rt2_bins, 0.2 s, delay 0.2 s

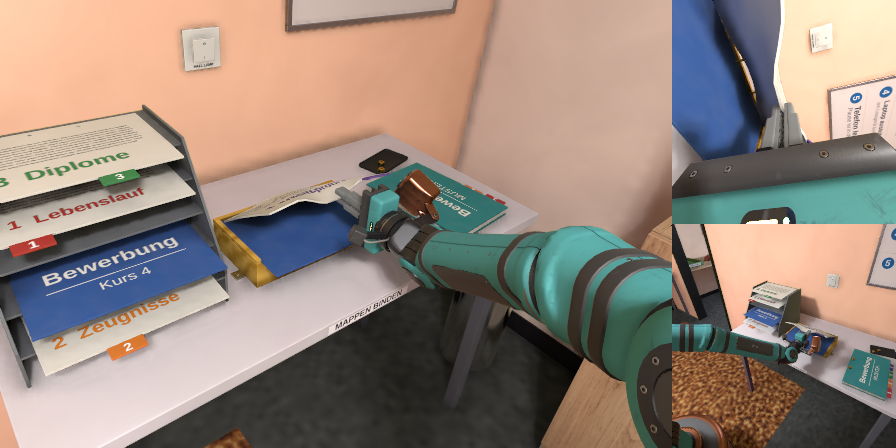R 821 -413 153, 100 -9 0, 0 0 100, 3. Base. Camera 270 199 641, 56 -61 -56, -70 -71 8

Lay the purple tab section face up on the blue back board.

0 126 128 116 128 128 128 255 128 128 128
